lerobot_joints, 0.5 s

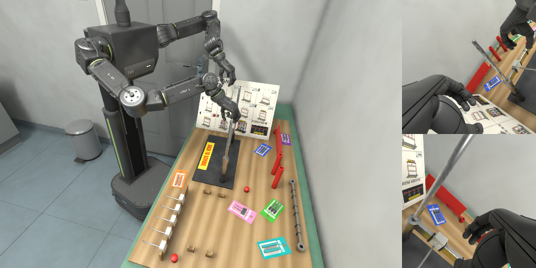R joints 66 10 -66 78 36 -70 41, 624 48 215, 6 3 -100, 93 35 7, 30, tips 12 18 104, 20 61 105, 5 60 105, -8 35 55, -18 33 49. L joints 121 61 -123 127 59 -63 75, 498 227 293, 5 1 -100, -100 -1 -5, 26, tips 12 -20 104, 20 -58 105, 5 -59 105, -9 -34 55, -18 -33 50. Torso joints 811. Base. Camera 931 -664 706, -43 67 -60, 83 56 4
{"right_j1.pos": 65.7, "right_j2.pos": 10.4, "right_j3.pos": -65.6, "right_j4.pos": 78.2, "right_j5.pos": 36.1, "right_j6.pos": -70.2, "right_j7.pos": 40.7, "right_grip.pos": 37, "right_thumb_x.pos": 12.3, "right_thumb_y.pos": 17.9, "right_thumb_z.pos": 104.1, "right_index_x.pos": 20.0, "right_index_y.pos": 60.9, "right_index_z.pos": 104.8, "right_middle_x.pos": 4.9, "right_middle_y.pos": 60.2, "right_middle_z.pos": 105.1, "right_ring_x.pos": -8.2, "right_ring_y.pos": 34.5, "right_ring_z.pos": 54.6, "right_little_x.pos": -17.8, "right_little_y.pos": 33.1, "right_little_z.pos": 48.7, "left_j1.pos": 121.1, "left_j2.pos": 61.3, "left_j3.pos": -122.6, "left_j4.pos": 126.9, "left_j5.pos": 59.0, "left_j6.pos": -62.7, "left_j7.pos": 74.7, "left_grip.pos": 32, "left_thumb_x.pos": 12.2, "left_thumb_y.pos": -20.4, "left_thumb_z.pos": 103.9, "left_index_x.pos": 20.3, "left_index_y.pos": -58.3, "left_index_z.pos": 104.9, "left_middle_x.pos": 5.4, "left_middle_y.pos": -58.8, "left_middle_z.pos": 105.1, "left_ring_x.pos": -8.6, "left_ring_y.pos": -33.5, "left_ring_z.pos": 55.4, "left_little_x.pos": -17.7, "left_little_y.pos": -33.2, "left_little_z.pos": 49.7, "t1.pos": 810.6, "forward.pos": 0.0, "left.pos": 0.0, "turn_left.pos": 0.0}

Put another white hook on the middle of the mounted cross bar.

{"right_j1.pos": 56.2, "right_j2.pos": 33.9, "right_j3.pos": -60.2, "right_j4.pos": 92.4, "right_j5.pos": 42.4, "right_j6.pos": -56.5, "right_j7.pos": 32.1, "right_grip.pos": 37, "right_thumb_x.pos": 12.4, "right_thumb_y.pos": 17.7, "right_thumb_z.pos": 104.1, "right_index_x.pos": 20.0, "right_index_y.pos": 60.9, "right_index_z.pos": 104.8, "right_middle_x.pos": 4.9, "right_middle_y.pos": 60.2, "right_middle_z.pos": 105.1, "right_ring_x.pos": -8.2, "right_ring_y.pos": 33.5, "right_ring_z.pos": 55.5, "right_little_x.pos": -18.1, "right_little_y.pos": 33.1, "right_little_z.pos": 49.4, "left_j1.pos": 121.0, "left_j2.pos": 61.4, "left_j3.pos": -122.7, "left_j4.pos": 126.8, "left_j5.pos": 58.8, "left_j6.pos": -62.6, "left_j7.pos": 74.7, "left_grip.pos": 32, "left_thumb_x.pos": 12.1, "left_thumb_y.pos": -20.3, "left_thumb_z.pos": 104.0, "left_index_x.pos": 20.3, "left_index_y.pos": -58.4, "left_index_z.pos": 104.9, "left_middle_x.pos": 5.4, "left_middle_y.pos": -58.9, "left_middle_z.pos": 105.0, "left_ring_x.pos": -8.6, "left_ring_y.pos": -33.4, "left_ring_z.pos": 55.3, "left_little_x.pos": -17.4, "left_little_y.pos": -33.2, "left_little_z.pos": 49.8, "t1.pos": 811.5, "forward.pos": 0.0, "left.pos": -0.1, "turn_left.pos": 0.0}
